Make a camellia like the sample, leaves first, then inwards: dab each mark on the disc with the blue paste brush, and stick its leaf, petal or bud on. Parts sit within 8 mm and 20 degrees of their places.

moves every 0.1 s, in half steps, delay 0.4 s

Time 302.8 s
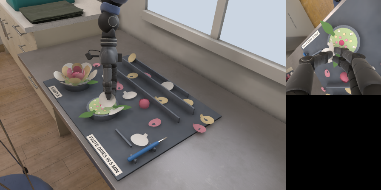C537 R472632430498589454503546589000t500487676i515508677m485506678e523489401

R527510519474542489500e480510568
R521506515479530491500e481512560
R513506510485520495500e485520538
R506504504492510497500
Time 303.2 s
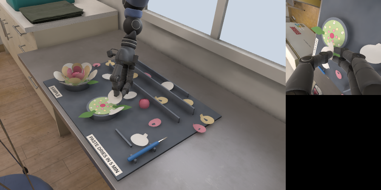C537 R480634436481580443540559570000t500487676i515508677m485506678e520489413

hold
R497498499
hold
hold
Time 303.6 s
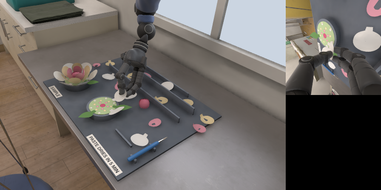C537 R486636440468571437562566542000t500487676i515508677m485506678e517492423

R496506500500500500500
R496512502i500499500
R498512501t500501500m500499500
R498508501i500500501
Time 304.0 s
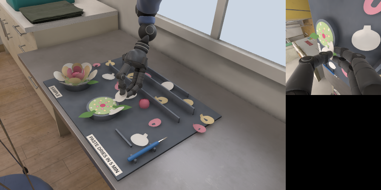C537 R486636440468570436563566541000t500487676i515508677m485506678e517492424

R497506499
Ri500499500
hold
hold
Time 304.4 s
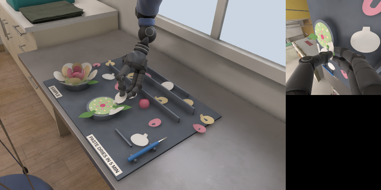C537 R486639441468570436563566541000t500487676i515509678m485506678e516494425

hold
R497498499
hold
hold
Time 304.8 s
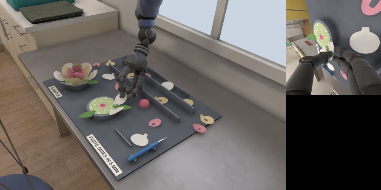C537 R486640441468570436563566541000t500487676i515509678m485506678e516495425

hold
hold
hold
Rm500499500
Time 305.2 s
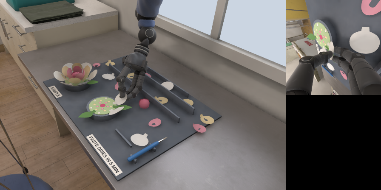C537 R486640440468570436563566541000t500487676i515509678m485506678e516495425

Rt500501500i500499500m500499500
Rt500499500i500501500m500501500
Rt500498500i500503500m500502500
Rt500496500i500504500m500504500
Rt500495500i500505500m500505500
Ri500506500m500509500
Rt500499500m500508500
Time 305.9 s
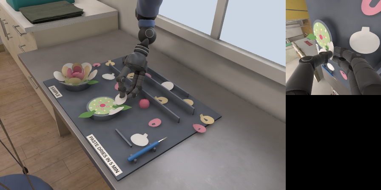C537 R486640440468570436563566541000t500487676i515509678m485506678e516495425

hold
hold
hold
Rt500499500
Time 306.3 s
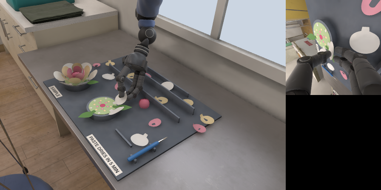C537 R486640440468570436563566541008t500482676i515514678m485511678e516495425

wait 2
R497492503t500497500i500503500m500503500
R497488508t500496500i500505500m500504500
R498480512m500504500
R499476513
R499468520e495474526
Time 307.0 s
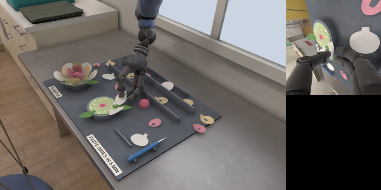C537 R486640440468570436563566541013t500481676i515517678m485517678e516495425

R499462520501498502500t500499500i500501500m500501500e494458537
R502458506509486511500m500501500e503454507
R503460481521470524500t500498500i500502500m500502500e516456465
R508470460529456534500e521458446
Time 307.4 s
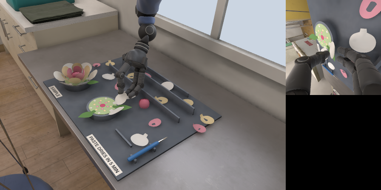C537 R486637443468570437563566541021t500477676i515521678m485521678e516493426

R509480453535448538500t500497500i500503500m500503500e523464439
R509490453535444538500e518468439
R510494455535440538500t500497500i500503500m500503500e517482430
R510496457534440536500e517494424
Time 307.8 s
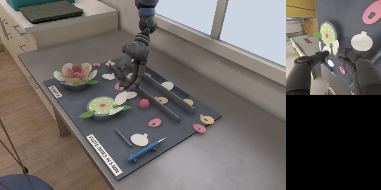C537 R487629444468572438552568552023t500476676i515522678m485522678e517483425

R509498453533440534500t500497501i500502500m500503500e516508407
R509500453533440532500e512506409
R507502454532438530500t500497500i500502500m500503500e509512410
R509502458531438528500
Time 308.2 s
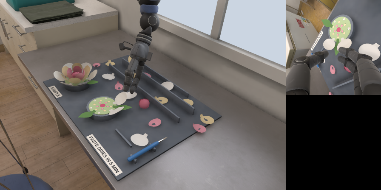C537 R490627434471578445506559581029t500473676i515525678m485525678e522476411

R509502458530438527500t500498500i500503500m500502500e503504417
R509504458530438527500e500514409
R509504458528440525500t500498500i500503500m500502500e496518406
R509504458526440522500e494508422
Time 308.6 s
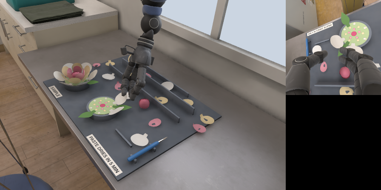C537 R492628426473583452462537585034t500471677i515527679m485528678e525477392

R507506458525438520500t500497500i500502500m500503500e491516419
R508506460526438517500t500498500m500502500
R508508460526440517500t500498500i500502500m500502500
R508506462524440516500e485508420
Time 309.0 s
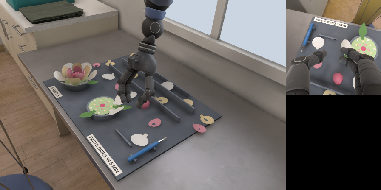C537 R495629416476588460419505559039t500469677i515530679m485530678e525478373

R508508460523440514500t500498500i500502500m500502500e482518423
R508510460522442512500
R506508463522442512500t500497500i500503500m500503500
R506508463522442511500t500498500
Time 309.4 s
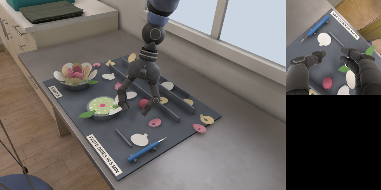C537 R497632408479592467403484517044t500466677i515532679m485533678e523480356

R506510463521442509500t500498500
R506510467518448508500
R504510472516454507500
R504508479512466504500
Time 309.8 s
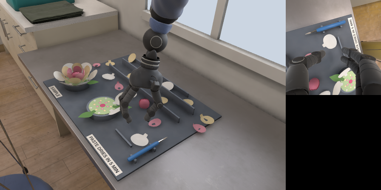C537 R499634400482595474408475472048t500464677i515534679m485535679e520481341

R502508484507476501500
R498504490504488500500
R497502497
R497498499500498500500
